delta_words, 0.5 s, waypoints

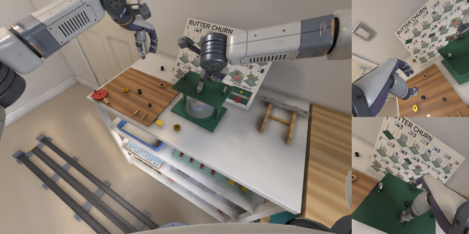R 116 387 488, -14 98 11, 57 -1 82, 93, tips 15 -9 124, 24 100 126, 6 98 126, -10 43 56, -22 42 51. L -107 299 565, 0 100 0, -51 0 -86, 40, tips 15 -19 124, 24 -74 125, 6 -74 125, -10 -40 66, -21 -39 60. Base. Head -6 51. Camera 531, 0 77 64, 100 0 0

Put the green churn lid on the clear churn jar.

R down 8 away 1 tipaway 0 close 15t500529502i499489503m500485499r500500500l501499500 L right 0 close 1t500500500i500500500m500500500r500500500l500500500 B500500500
